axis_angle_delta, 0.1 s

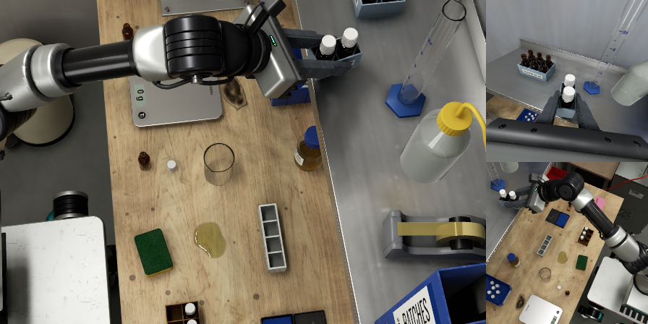R 730 104 663, 80 20 -57, 24 -97 0, 37. Camera 472 -434 1623, 9 37 -93, 99 -14 4

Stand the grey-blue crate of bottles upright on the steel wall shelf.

position: 3.3 -0.3 -2.0; rotation: 0.06 -0.06 -1.00 6.0; gripper: 2.8
